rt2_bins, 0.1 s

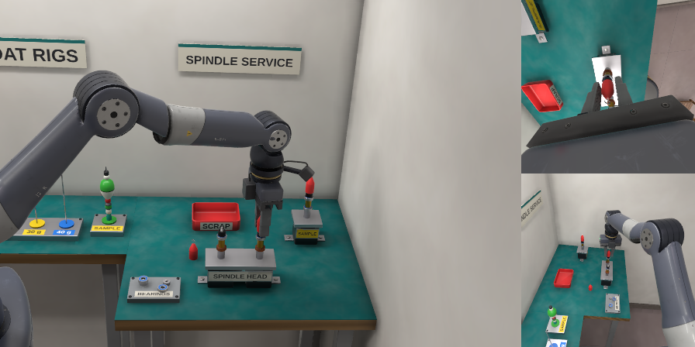R 663 54 148, -1 0 -100, -12 -99 0, 27. Base. Camera 186 -1042 921, 34 81 -48, 93 -36 6

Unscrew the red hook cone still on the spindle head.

0 128 128 128 126 128 86 192 128 128 128
